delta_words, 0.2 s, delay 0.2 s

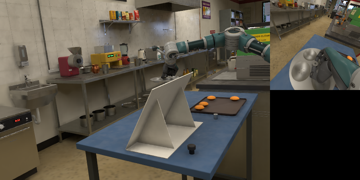R 154 232 1428, -35 91 21, 47 -2 88, 9, tips 18 30 107, 18 62 108, 7 45 63, -10 43 56, -22 42 51. Base. Camera 440, -2 20 98, 100 9 0

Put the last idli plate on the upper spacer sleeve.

R right 6 down 19 away 6 cw 1 close 9t500508495i501491495m500499500r500499500l501499501 B500500500
